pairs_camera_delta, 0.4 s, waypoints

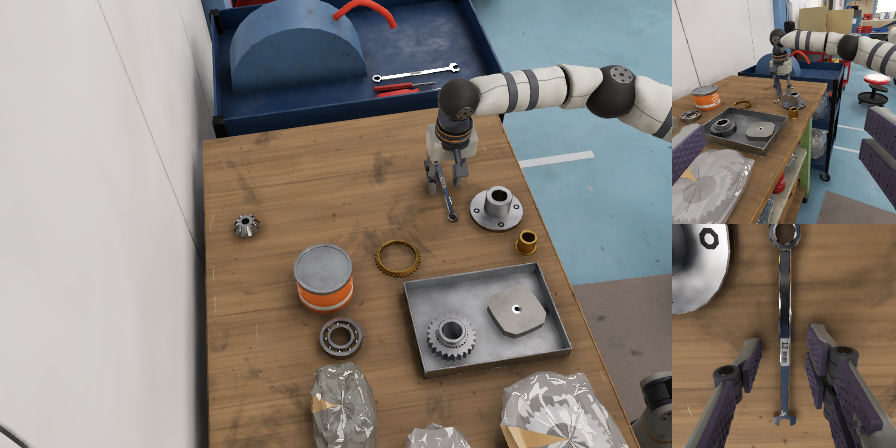R 213 -88 1273, 4 52 85, -99 12 -2, 39. L 527 196 768, -50 -58 64, 86 -41 30, 120. Camera 1840, -6 -61 -79

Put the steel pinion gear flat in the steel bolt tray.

R: position x=+0 y=+0 z=+1 rotation rx=-0.4 ry=-0.1 rz=+0.1 grip=-39 | L: position x=+0 y=+0 z=+0
